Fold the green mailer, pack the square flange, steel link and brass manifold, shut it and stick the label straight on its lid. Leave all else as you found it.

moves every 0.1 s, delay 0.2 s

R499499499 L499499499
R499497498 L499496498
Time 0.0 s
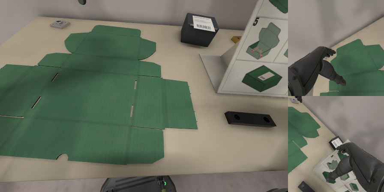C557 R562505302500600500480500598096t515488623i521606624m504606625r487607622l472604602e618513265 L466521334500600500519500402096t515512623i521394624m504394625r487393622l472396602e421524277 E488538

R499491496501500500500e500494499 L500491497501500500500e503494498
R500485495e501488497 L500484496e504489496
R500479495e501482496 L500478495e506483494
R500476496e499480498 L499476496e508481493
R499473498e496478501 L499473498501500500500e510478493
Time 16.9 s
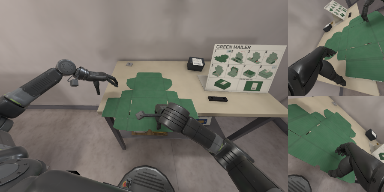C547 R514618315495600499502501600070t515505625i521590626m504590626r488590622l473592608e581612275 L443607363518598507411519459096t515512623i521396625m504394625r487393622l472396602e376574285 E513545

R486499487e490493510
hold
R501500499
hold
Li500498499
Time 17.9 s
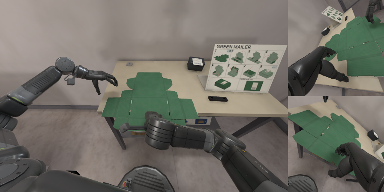C547 R503618306493600500502500600070t515505625i521590626m504590626r488590622l473592608e576606282 L442606363519598508409521465096t538500625i522389622m504389625r487391621l472395602e377574285 E513545

Lt477451471i501495494m500486488l492487487
Lt484481488i501495494m500491492r498491491
Lt491495498r499496496
R501501499 L501501501500501499500t496498500
R501511499e506498499 L499514511502504495500r500499499l500499499
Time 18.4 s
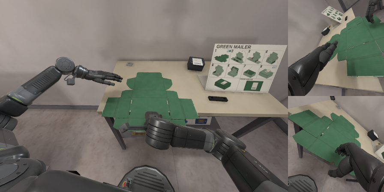C547 R503618306493600500502500600070t515505625i521590626m504590626r488590622l473592608e576606282 L442606363519598508409521465030t560398575i526360600m504348603r483357600l461378587e377574285 E513545

R501521499e512496498 L495530521505508491500t499499499
R501520500e510498498 L493539527506510489500
R501514500 L493540529507510489500
R501511499 L495539528507509490500
R501511499 L497538525507509490500
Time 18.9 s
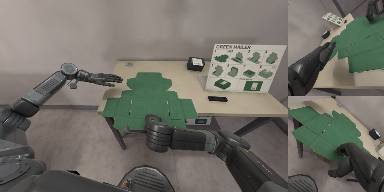C547 R503625306493600500502500600070t515505625i521590626m504590625r488590622l473592608e580606281 L440616371531595510409532475030t556396574i527356597m504346602r482355597l460377585e382583290 E513545

R501511500 L506538520505507492500
R501510500 L516537515503505495500
R501506499 L526525510502502499500
R501502499 L532510507
L535500505
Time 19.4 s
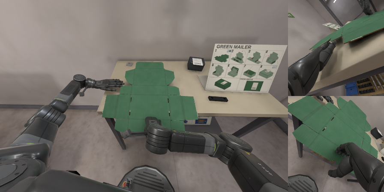C547 R503630306493600500502500600070t515505625i521590626m504590625r488590622l473592608e581608279 L442636383548587513413549492030t556396574i527356597m504346602r482355597l460377585e402594303 E513545

L536498504
Rm500499500 L536498504
R500498499 L535498504e513501507
R500490499 L524498503e508499505
R500480499 L510498501
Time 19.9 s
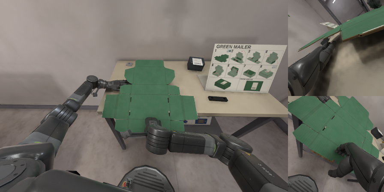C547 R503631306493600500502500600070t515505625i521590626m504590625r488590622l473592608e581608278 L460639386547587514413548492030t556396574i527356597m504346602r482355597l460377585e410597306 E513545

R499470505m500501500e495479520
R497466514m500501500e498463528
R495474530e502454529
R494486543e502459523
R493494550e497472516
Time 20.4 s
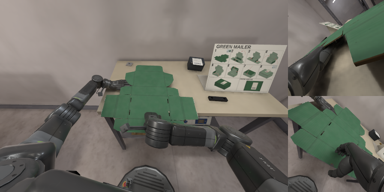C547 R502621309493600500502500600069t515505625i521590626m504589625r488590622l473592608e580600286 L466639387547587514413548492030t556396574i527356597m504346602r482355597l460377585e412597307 E513545

R492496552e491484511
R491496552e487488509 Li499500500
R491496550
R494501538
R497509524
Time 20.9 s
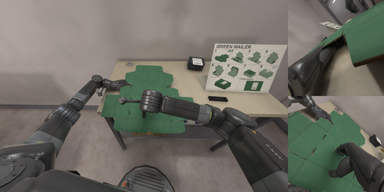C547 R498617334494600499502501600070t515505625i521590626m504589625r488590622l473592608e577586294 L466639387547587514413548492030t556396574i527357597m504346602r482355597l460377585e412597307 E513545

R499515511
R500518503
R501519499m500501500 Li501500500
R501520498
R501517497m500501501
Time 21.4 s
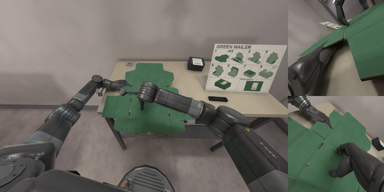C547 R496621346493600500502500600069t515505625i521590626m504588625r488590622l473592608e573586295 L466639387547587514413548492030t556396574i526357597m504346602r482355597l460377585e412597307 E513545

Lt499499500
Li499497497
Rm501501503
Rt500499500 Lt501499498i499498497
Li499498497
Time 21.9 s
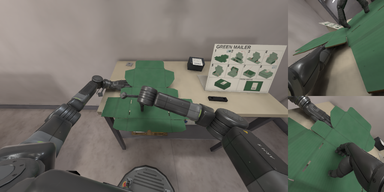C547 R496625347493600502502498600070t515505624i521590626m504589624r488590622l473592608e573588294 L466640387547587515413548493030t556397575i528358598m504346602r482355597l460377585e412597307 E513545

hold
Rm501502502 Lt499498498
hold
L501493500502502499500t498498497
L501485504509504500500i500499499
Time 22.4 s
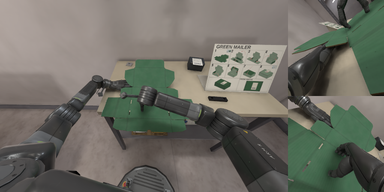C547 R496625347494600502503498600070t515504624i521590626m504589625r488590622l473592608e573588294 L466640388547587515413548493031t557397575i526356596m504346602r482355597l460377585e412597307 E513545

L502479506515506500500
Rm501503502 L503479506517507500500
L503481504516508500500
Rm500504501 L503482504516508499500t499497496
L503482502516507500500t500498496
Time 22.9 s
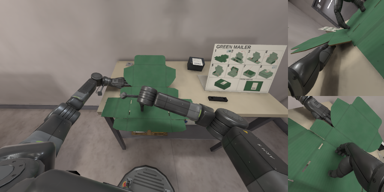C547 R496625347494600502503498600070t515504624i521590626m504588626r488590622l473592608e573588294 L466634390548584527412547508032t556397575i526355595m504346602r482355597l460377585e412596308 E513545

L503482500516507501500t498497496i501500500
L502480498517507502500
Rm501505501 L502478496517507503500
L503477493516507503500
L503477489515508503500t499498498e485496493
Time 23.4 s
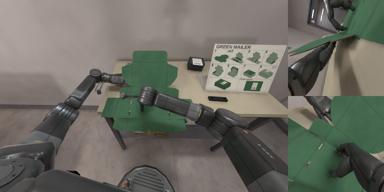C547 R495625347493600502502498600070t515504624i521590626m504588625r488590622l473592608e573588294 L468625393551573545414539534030t556396574i527355596m504346602r482355597l460377585e411596307 E513545

L503479485515508504500i500501501
L503478480515508506500
Rm500506502 L503482480512507505500t498498498
L502490486506504503500t500499498
hold
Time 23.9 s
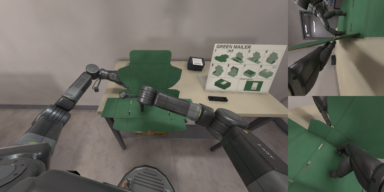C547 R495625347493600502503498600070t515504624i521590626m504588625r488590622l473592608e573588294 L469613388552562559418519553029t555395574i527356597m504346602r482355597l460377585e403594303 E513545

Rm500506501 L501500496500501500500
Rm500507501 Lt501499497
L501500496t502499497
L501500496499500501500
Rt501500500 L500500496
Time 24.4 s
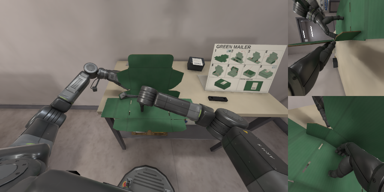C547 R495625347493600502502498600070t514504624i521590626m504589625r488590622l473592608e573588294 L470610385553558561419513558029t554396575i527357597m504346602r482355597l460377585e400594302 E513545

Rm500507501 L501501496500501501500t503500498
Rt502499500 L501501496
Rm500507501 L501501496
L501501496500501501500t504500498i500500499
Rm500508501 L501505502497499499500
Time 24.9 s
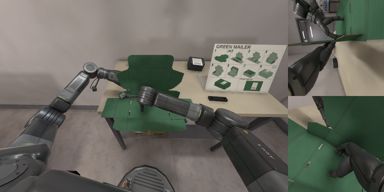C547 R495625347493600502502498600070t514504624i521590626m504589625r488590622l473592608e573588294 L470609385553558561420512558029t553395574i527357597m504346602r482355597l460377585e400594301 E513545

L499513514491496496500
L498520521486493494500t503500498i500499499
L499524518483492495500t505502500
Rt503498500 L499525511482492497500i500501501
Rm500508501 L499525507482492498500t506503501
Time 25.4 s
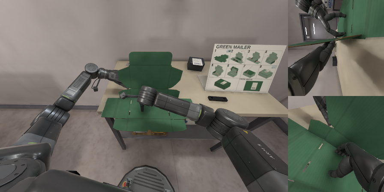C547 R495625347493600502502498600070t514505624i521590626m504589625r488590622l473592608e573588295 L469613390554562558418522553028t553394572i527357596m504346602r482355597l460377585e404595305 E513545

L499525504483492498500t507504502i500501502
L499524501482492499500t509505502i500501502
L496523499483493500500t510505502i500499499
Rm500509501 L490523499486494500500t511506502
L477521500490495501500
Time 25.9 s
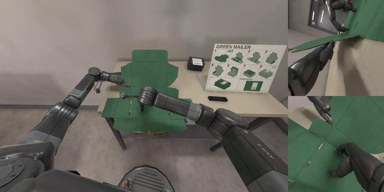C547 R495625347494600502502498600070t515504624i521590626m504589625r488590622l473592608e573588294 L467624393552574542415542531027t550394573i526358598m504346602r482355597l460377585e411595309 E513545

L460517501495497501500t507503501
L458509502t499499500
L476504501
Rm500509501 Lt496498500
hold
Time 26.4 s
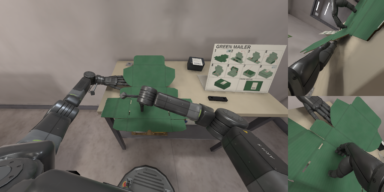C547 R495625347494600502502498600070t515504624i521590626m504589625r488590622l473592608e573588294 L453632393550580533413547518032t559398575i526357597m504346602r482355597l460377585e412593310 E513545

hold
hold
hold
L500500501
Rm500510501 L500501502
hold
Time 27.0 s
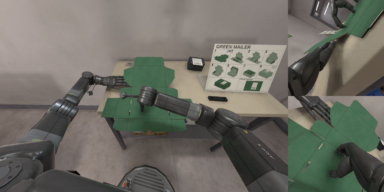C547 R495625347493600502502498600070t515504624i521590626m504589625r488590622l473592608e573588294 L452632393550580533413546518030t555396575i526357597m504346602r482355597l460377585e412593310 E513545

L501500500
hold
Rm499510501
L499500499
L490508488495497504500e481504487
L481516475490494508500
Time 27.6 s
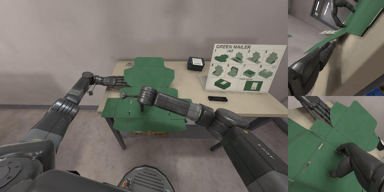C547 R495625347493600502502498600070t515504624i521590626m504589625r488590622l473592608e573588294 L451633394550580533413546518030t555396575i526357597m504346602r482355597l460377585e412592311 E513545

L479513467489494510500
L483501467490495509500
L491488469491497508500
L497479470491497508500
Rm500509502 L503475471491497509500
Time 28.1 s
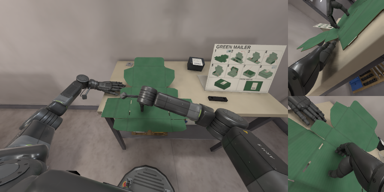C547 R495625347494600502502498600071t515504624i521590626m503590625r488590622l473592608e573588295 L443637380535591524406535504030t555396575i526357597m504346602r482355597l460377585e398594299 E513545

Rm501509502 L507475470491496510500i501500500
L511477469490495510500
L515480469490494509500e484479491
L520482471491493508500m501503503e488482494
L524487474492492506500e493488497
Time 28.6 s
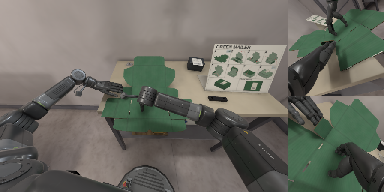C546 R496625347494600502502498600071t516504624i521590626m504590625r488590622l473592608e573588295 L444626364517598510402518492029t555396575i526358598m503347603r482355597l460377585e384586290 E513545

L530496479495492504500m502501500
Rm500508501 L531503486498493501500m502498497
L508502499500499499500m502496495
Rt501499501 L478499514502506498500m502496495
L465504527505510495500m501497496
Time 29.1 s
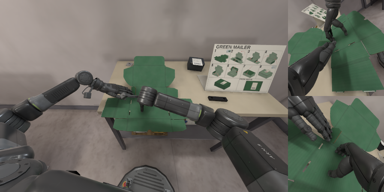C546 R495625347493600502502498600071t516504624i521590626m504590626r488590622l473592608e573588295 L457623353509600503403509478028t555396575i527357597m504350605r482355597l460377585e381581289 E513545

L469512531507510492500m500498498
Rt500501500m500502500 L470509513504506495500m499499500
Rt500508500i500497500m500498500 L466499489499501499500m499501501
Rt500517499i500492500m500496500 L464492469495498502500
Rt500521499i500491500m500495500 L467492459494498502500m499501501
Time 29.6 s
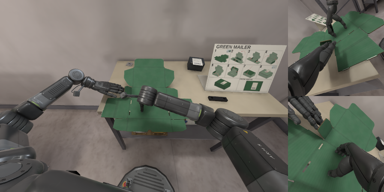C547 R495625347493600501502499600071t516503625i521589626m504589625r488590622l473592608e573588294 L441625361518598508402518491030t555396575i527357597m505345600r482355597l460377585e382583288 E513545

Rt500518499 L478497452494498501500
Rt501508500i500500499m500496501 L489502448495498499500
Rt501502500i500504500m500498501 L496506446496498497500
Rt501499500i500505500m500499501 L498507445496498496500e493436476
Rt501498500i500504500 L498508445496497496500
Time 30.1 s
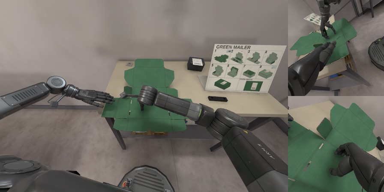C546 R496625347493600501502499600058t515512625i521581625m504588625r488590622l473592608e573588295 L429624338517599500402517486030t555396575i527357597m504347602r482355597l460377585e369564271 E513545

Rt500497500i500503500m500501500 L498508446496497496500
Rt500496500 L498510446496498496500e500475477
Ri500502500 L499513448496498495500e498492475
Rt500496500m500502501 L501526461496498494500e495512484
Rt500495500 L502540475497497494500e494529496
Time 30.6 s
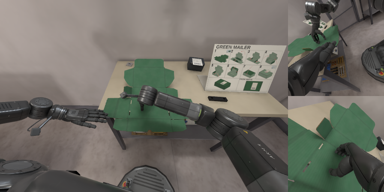C546 R495625347493600501502499600061t515511624i521587626m504587624r488590622l473592608e573588295 L427629309524597495405523480030t555396575i527357597m504347602r482355597l460377585e368538259 E513545

Ri500501500 L502538488498498495500e495532502
L502527495499499497500e497524502
L502518499499499498500e499520503
Rt500495500 L502516500499499498500e499519502
L502516499499499498500e499518501
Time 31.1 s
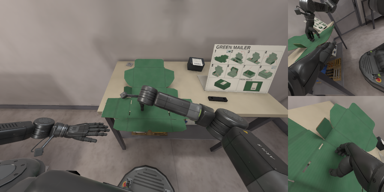C546 R496625347493600501502499600062t515510624i521589625m504587624r488590622l473592608e573588295 L428645299533594493408531476030t555396575i527357597m504347602r482355597l460377585e366549256 E513545

Re501501499 L502516499499499498500e500517500
Re500500499 L502515499e500516500
L502509500500500499500e501509500
Le501504500
hold
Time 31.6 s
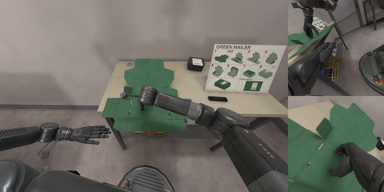C546 R496625347493600501502499600063t515510624i521589625m504587624r488590622l473592608e573588295 L429653299536593493409533474030t555396575i527357597m504347602r482355597l460377585e365557256 E513545

hold
hold
hold
L501499501
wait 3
L502499501
hold
L502498501500501501500
L503499501501502501500
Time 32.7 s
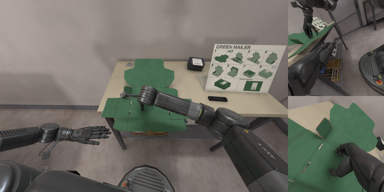C546 R496625347493600501502499600063t515510624i521589625m504587624r488590622l473592608e573588295 L429653299537593493410534474030t555396575i527357597m504347602r482355597l460377585e365559256 E513545

L504499501501503501500
L505499501500503501500e500498509
L506499502500504502500e501498510
L507500501501504502500e501499510
L508500501501505502500e501500510
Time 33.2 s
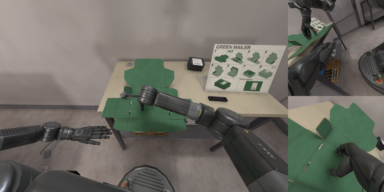C546 R496625347493600501502499600063t515510624i521589625m504587624r488590622l473592608e573588295 L430653299535593492408533478030t555396575i527357597m504347602r482355597l460377585e366558258 E513545

L510500501501505501500e501501511
L512501501501505501500e502502511
L515502500502505500500
L517501499502506500500
L519501498501506499500
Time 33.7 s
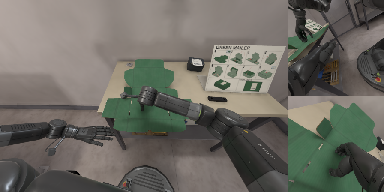C546 R496625347493600501502499600063t515510624i521589625m504587624r488590622l473592608e573588295 L434654300532594491406531486030t555396575i527357597m504347602r482355597l460377585e367559264 E513545

L520502498501506498500e504507513
L522502497501505498500e504509512
L523502496501504497500e505509511
L524501495501504496500e505510509
L524502494501504496500e504515505
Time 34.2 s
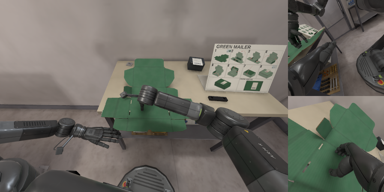C547 R495624347493600501502499600063t515510624i521589625m504587624r488590622l473592608e573587295 L444654298533594490406533497030t555396575i527357597m504347602r482355597l460377585e368561270 E513545

L525502494501503496500e501523494
L525501494502501495500e501524491
L526500493502500494500e501524490
L526500492502499494500e502524490
L521499494501498495500e502520490
